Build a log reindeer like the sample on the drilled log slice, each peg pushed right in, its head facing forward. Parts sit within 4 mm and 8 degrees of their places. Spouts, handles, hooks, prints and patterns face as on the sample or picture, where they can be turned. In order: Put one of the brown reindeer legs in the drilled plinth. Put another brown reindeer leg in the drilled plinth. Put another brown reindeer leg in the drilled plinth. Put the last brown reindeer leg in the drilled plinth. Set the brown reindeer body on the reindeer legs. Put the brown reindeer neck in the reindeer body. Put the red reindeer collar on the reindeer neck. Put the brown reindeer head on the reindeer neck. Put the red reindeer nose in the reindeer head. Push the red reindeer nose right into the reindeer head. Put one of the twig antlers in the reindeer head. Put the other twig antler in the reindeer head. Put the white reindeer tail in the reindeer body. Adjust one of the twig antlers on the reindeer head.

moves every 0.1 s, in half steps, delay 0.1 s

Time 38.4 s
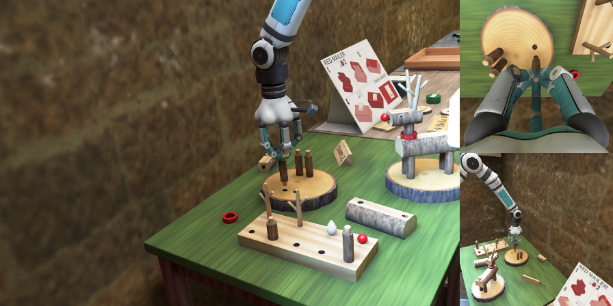C522 R514606500501600499400501505006t500488645i511497646m506509646r493509646l489496646e564464461

hold
hold
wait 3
R503508500502500501500
R503518500503500502500
R504524498
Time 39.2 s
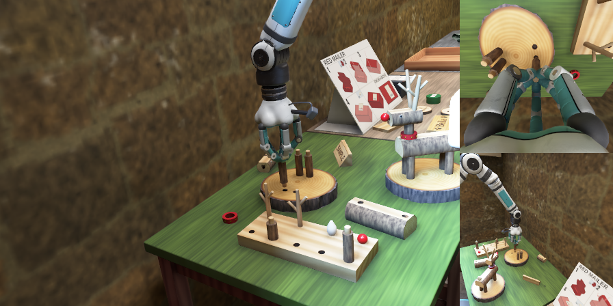C522 R514609500500600500400500504006t500488645i511497646m506509646r493509646l489496646e564465461

R503526500
R503526500
R504528498
R504530498
R504528498
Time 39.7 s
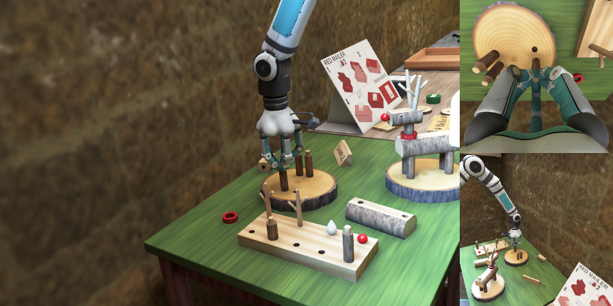C522 R514613500499600501400499504006t500488645i511496645m506509645r493509645l489496646e562468463

R504528498m492489492r508490492l513504492
hold
hold
hold
hold
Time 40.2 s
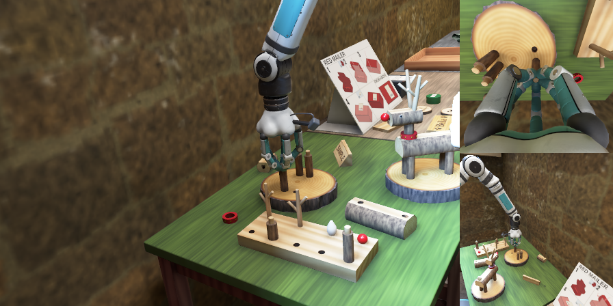C522 R514613500499600501400499504006t500488645i511497645m506509645r493509645l488496645e562469463

hold
hold
R504522498
R503514500
R503506500
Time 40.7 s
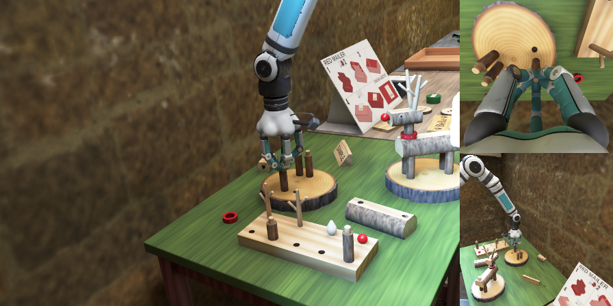C522 R514613500499600501400499504006t500488645i511497645m506509645r493509645l488496645e562468463

R503500500t500506496i490503494m495491494r506492494l510503494
Rt500502499i497501498m498497498r502497498l504501498
Rt500499500i501500500m500501500r500501500l499500500
hold
Ri501500500m501501500r499501500l499500500
Rt500499500i501500500m501501500l499500500
Rt500497500i503499500m502503500r498502500l497499500
R503498500t500496500i503499500m502503500r498503500l496498500
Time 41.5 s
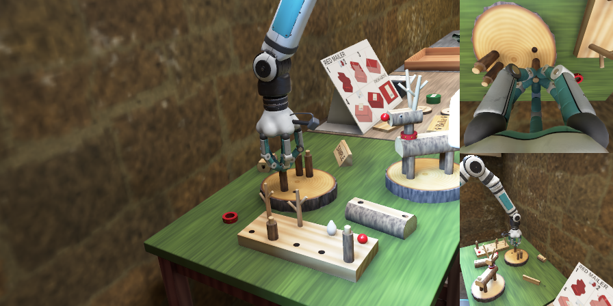C522 R514613500500600500400500504011t500485646i513496645m507511646r492511646l486496646e562468463

hold
Ri502499500m502502500r499502500l498499500
Ri502499501m502502501r499502501l499500501
Rt500499501i502499501m502502501r499502501l499500501
Ri502499501r499502501
hold
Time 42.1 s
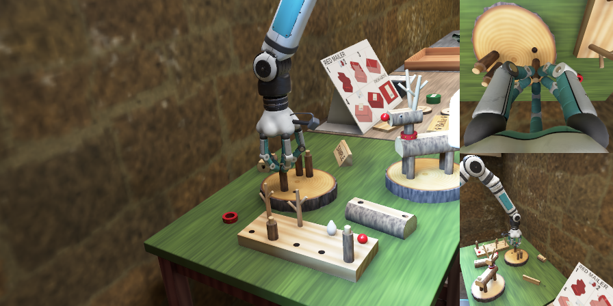C522 R514613500500600500400500504021t500481647i518494646m510515646r489515647l482494646e562468463

Rt500499500
Rm501500500
R502486501
R504474498502500501500t500499500i502500500m501501500r499501500l499500500
R509464485505500506500
R514462465507500513500
R520464437513498520500l499500500
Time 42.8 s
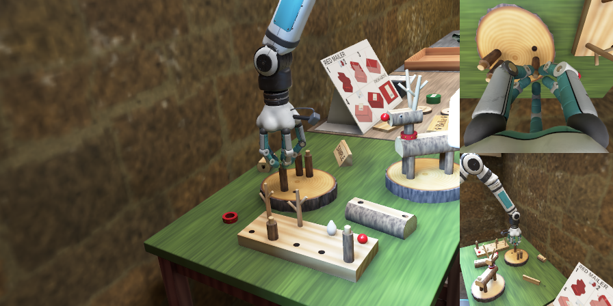C522 R514607498497600503400496504023t500480646i519494646m511516646r488516647l482494646e566461458

R527472412516498525500
R532480396515498527500
R535486396510498523500
R532492403505498516500
R526494414500498510500
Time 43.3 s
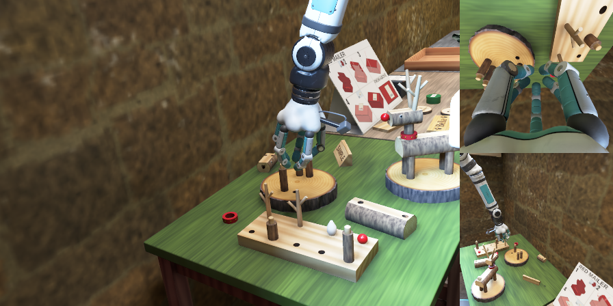C522 R521601474476596514403475501023t500480646i519494646m512516646r488516647l481494647e574448443

R518496433498498506500
R513498450
R513498454496498499500
R515498448494498498500
R519500429492498494500
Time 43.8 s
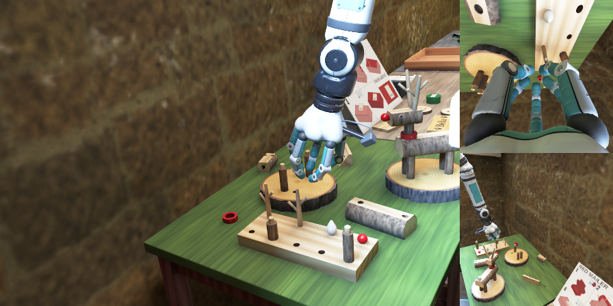C522 R526601457472595512404472500023t500480646i519494646m512516646r488516647l481494647e576445436

R525502408490498490500
R528504398488498483500
R528508395488498476500
R524512403491498473500
R521518417492498474500
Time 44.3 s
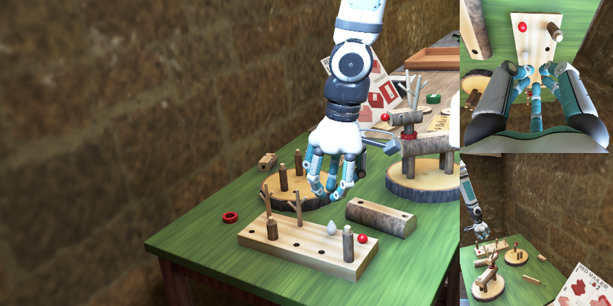C522 R533603431489599503401489500023t500480646i519494646m512516646r488516647l481494647e573445425

R515518444495498481500
R509514469497498488500
R505508486498500493500
R504504495
hold
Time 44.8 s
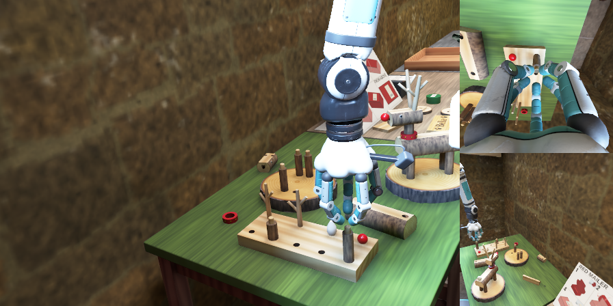C522 R535607422500600500400500500023t500480646i519494646m512516646r488516647l481494647e569448421

hold
hold
hold
hold
R502506501
R502514501
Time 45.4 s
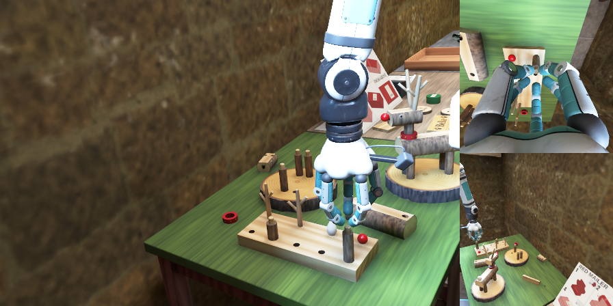C522 R535608422500600500400500500023t500480646i519494646m512516646r488516647l481494647e568448421

R502524501
R502530501
R503526500
R503516500
R502508501
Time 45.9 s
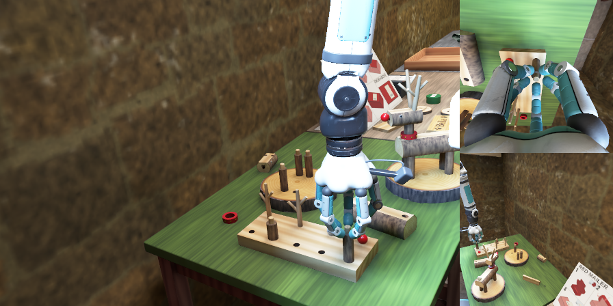C522 R535614422500600500400500500023t500480646i519494646m512516646r488516647l481494647e562453421

hold
hold
Rt500501500i498500500m499499500r501499500l502500500
Rt500505500i495501500m497496500r503496500l505501500
hold
Rt500505500i495501500m497496500r503496500l505502500
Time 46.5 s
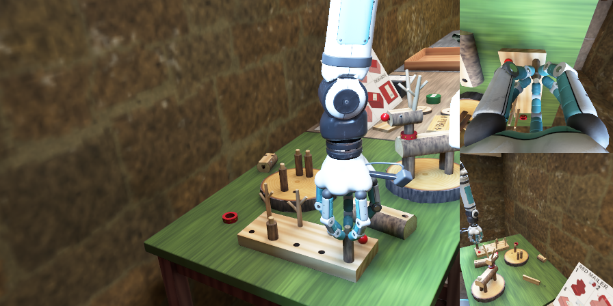C522 R535614423500600500400500500017t500484647i516495647m510513647r490513647l484495647e561453422

Rt500505500i495502500m497496500r503496500l505502500
Rt500499500i497501500m500499500r501500500l501501500
Rt500504497i494502496m496495496r504495496l506502496
R503500500t500506496i492502494m495493494r506492494l508503494
Ri493502495r505493495l508502495
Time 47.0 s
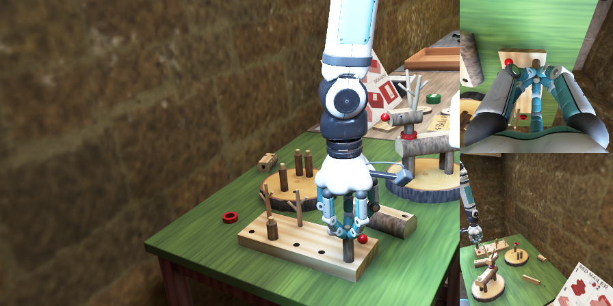C522 R535614422500600500400500500008t500487645i511496645m507509645r493509645l489496645e561453422

Ri495502497m497495497l505502497
Rt500504498i494502497m496495497r504495497l506502497
Rt500505497i492503496m495494496r505494496l507502496
Rt500506497i491503495m494493495r505493495l509503495
Rt500507496i490503494m494492494r506492494l510503494
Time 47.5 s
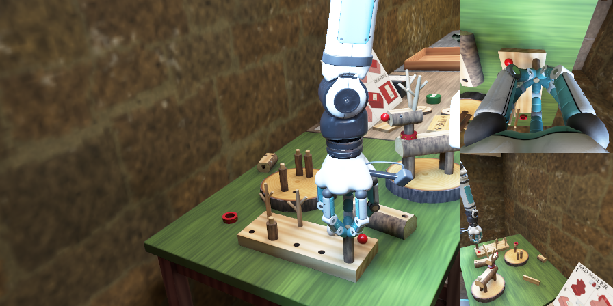C522 R535614422500600500400500500007t500488645i511496645m507509645r493509645l489496645e561453422

R502490501i489504494m493491494r507491494l511503494
R502476501t500508496i488504493m492490493r507490493l512504493
R503456502501502506500
R501438506501506511500
R493422515501512518500
